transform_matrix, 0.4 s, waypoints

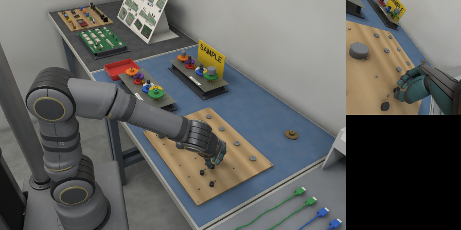R 445 7 23, 0 0 -100, 87 50 0, 15, tips 12 26 105, 20 53 106, 5 53 106. Base. Camera 180 -505 669, 20 74 -64, 97 -25 1
matrix: -0.497 0.868 0.000 0.445 0.868 0.497 0.000 0.007 0.000 0.000 -1.000 0.023; gripper: 0.015; thumb: 0.012 0.026 0.105; index: 0.020 0.053 0.106; middle: 0.005 0.053 0.106
base: 0.000 0.000 0.000

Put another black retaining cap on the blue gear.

matrix: -0.497 0.868 0.001 0.444 0.868 0.497 0.000 0.006 -0.001 0.001 -1.000 0.014; gripper: 0.000; thumb: 0.013 0.032 0.104; index: 0.020 0.048 0.105; middle: 0.005 0.048 0.105
